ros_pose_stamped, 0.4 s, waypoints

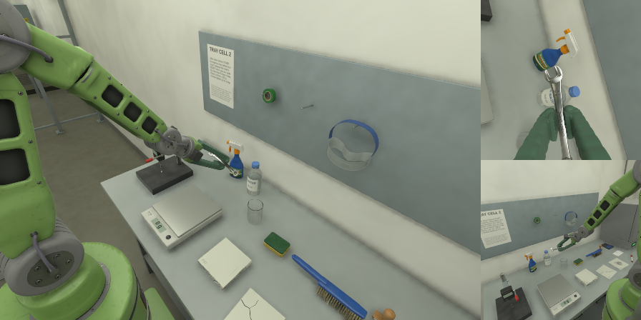R 638 99 334, 73 14 -66, 68 -12 73, 9. Camera 168 -497 883, 56 59 -58, 73 -68 2
pose: {position: {x: 0.6382, y: 0.0987, z: 0.3341}, orientation: {x: 0.663, y: 0.627, z: 0.344, w: 0.222}}
gripper: {position: 0.0090}

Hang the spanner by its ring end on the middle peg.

pose: {position: {x: 0.6774, y: 0.0493, z: 0.3738}, orientation: {x: 0.507, y: 0.709, z: 0.323, w: 0.369}}
gripper: {position: 0.0003}
